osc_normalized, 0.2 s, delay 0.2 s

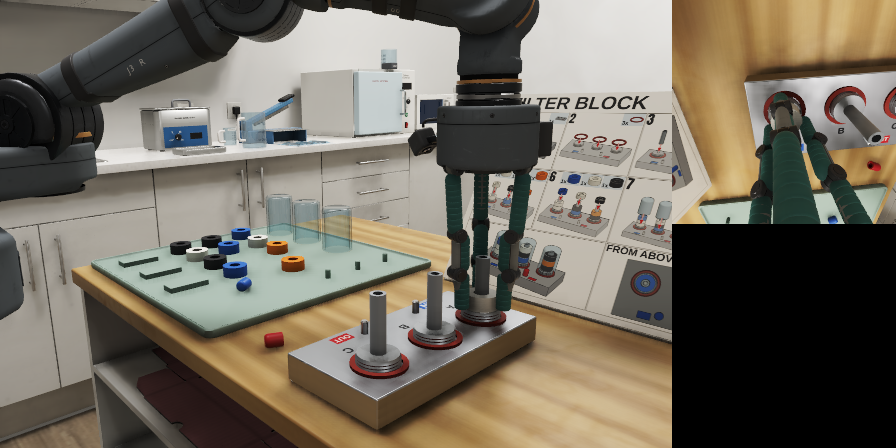R 533 -355 58, 0 0 -100, -76 -64 0, 33. Base. Camera 40 -688 267, 64 74 -22, 75 -66 -2

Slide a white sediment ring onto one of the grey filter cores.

[0.000, 0.000, 0.000, 0.000, 0.000, 0.000, 0.25, 0.000, 0.000, 0.000]
